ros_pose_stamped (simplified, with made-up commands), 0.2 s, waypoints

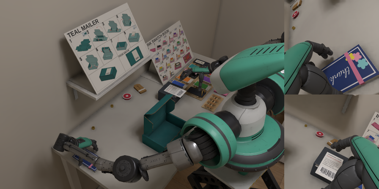R 456 -208 173, 14 41 -90, 91 31 28, 96, tips 15 -13 123, 24 104 125, 6 106 125, -10 40 66, -21 39 59. L 520 450 31, 0 0 -100, -24 97 0, 94, tips 15 8 124, 23 -101 125, 6 -102 125, -10 -40 66, -21 -39 60. Base. Camera -281 774 1112, 58 -49 -64, -66 -76 -1
right_pose: {position: {x: 0.4559, y: -0.2080, z: 0.1730}, orientation: {x: -0.546, y: -0.808, z: -0.214, w: 0.056}}
right_gripper: {position: 0.0960}
right_thumb: {thumb_x: 0.0151, thumb_y: -0.0127, thumb_z: 0.1228}
right_index: {index_x: 0.0238, index_y: 0.1044, index_z: 0.1248}
right_middle: {middle_x: 0.0063, middle_y: 0.1063, middle_z: 0.1254}
right_ring: {ring_x: -0.0099, ring_y: 0.0399, ring_z: 0.0662}
right_little: {little_x: -0.0210, little_y: 0.0393, little_z: 0.0594}
left_pose: {position: {x: 0.5196, y: 0.4499, z: 0.0314}, orientation: {x: -0.123, y: 0.992, z: 0.001, w: 0.002}}
left_gripper: {position: 0.0941}
left_thumb: {thumb_x: 0.0152, thumb_y: 0.0078, thumb_z: 0.1244}
left_index: {index_x: 0.0235, index_y: -0.1008, index_z: 0.1253}
left_middle: {middle_x: 0.0062, middle_y: -0.1018, middle_z: 0.1253}
left_ring: {ring_x: -0.0099, ring_y: -0.0404, ring_z: 0.0660}
left_little: {little_x: -0.0211, little_y: -0.0389, little_z: 0.0596}
base: {forward: 0.0000, left: 0.0000, turn_left: 0.000}

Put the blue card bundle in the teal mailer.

right_pose: {position: {x: 0.4560, y: -0.2080, z: 0.1731}, orientation: {x: -0.547, y: -0.808, z: -0.214, w: 0.056}}
right_thumb: {thumb_x: 0.0150, thumb_y: -0.0130, thumb_z: 0.1231}
right_index: {index_x: 0.0239, index_y: 0.1062, index_z: 0.1245}
right_middle: {middle_x: 0.0063, middle_y: 0.1065, middle_z: 0.1254}
right_little: {little_x: -0.0207, little_y: 0.0393, little_z: 0.0595}
left_pose: {position: {x: 0.5198, y: 0.4499, z: 0.0150}, orientation: {x: -0.123, y: 0.992, z: 0.002, w: 0.002}}
left_gripper: {position: 0.0864}
left_thumb: {thumb_x: 0.0152, thumb_y: -0.0012, thumb_z: 0.1254}
left_index: {index_x: 0.0235, index_y: -0.0978, index_z: 0.1263}
left_middle: {middle_x: 0.0062, middle_y: -0.1008, middle_z: 0.1253}
left_ring: {ring_x: -0.0099, ring_y: -0.0404, ring_z: 0.0640}
left_little: {little_x: -0.0211, little_y: -0.0389, little_z: 0.0576}
base: {forward: 0.0002, left: 0.0000, turn_left: 0.000}
